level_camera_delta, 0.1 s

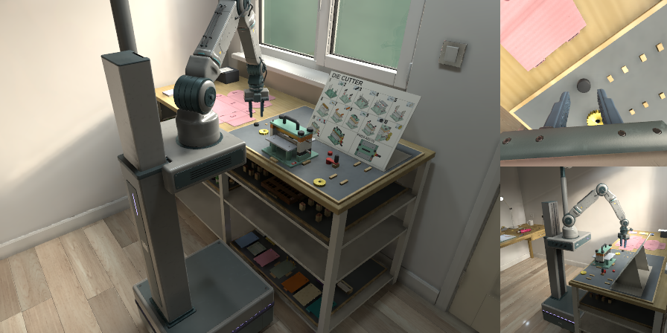R 19 666 1562, 0 100 0, 99 0 13, 40. Base. Camera 738, -1 52 85, 100 2 0

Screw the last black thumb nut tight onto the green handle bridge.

R500502500500499500500 B500500500
